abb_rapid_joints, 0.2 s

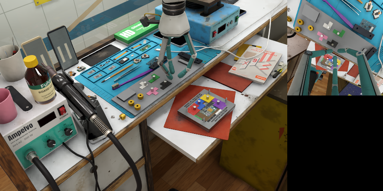R joints 138 22 -103 75 -68 92 -39, 684 -21 829, 0 0 -100, 1 -100 0, 20, tips 0 -16 199, 14 8 200, -15 8 200. Torso joints 77. Base. Camera 235 498 1339, 57 -49 -65, -70 -71 -8
MoveAbsJ [138.2,22.2,-102.8,75.3,-68.4,92.1,-39.3], vmax, fine, tool0;
g_MoveTo 20.0;
Set_thumb [0.0,-16.2,199.2];
Set_index [14.3,8.1,199.5];
Set_middle [-14.6,7.9,199.6];
Set_torso [77.4];
Set_base [0.0,0.0,0.0];

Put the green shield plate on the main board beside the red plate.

MoveAbsJ [135.3,17.1,-100.9,64.4,-70.6,94.0,-68.0], vmax, fine, tool0;
Set_thumb [0.0,-15.6,199.8];
Set_index [13.8,8.3,199.1];
Set_middle [-14.5,7.8,199.6];
Set_base [0.2,0.1,0.0];
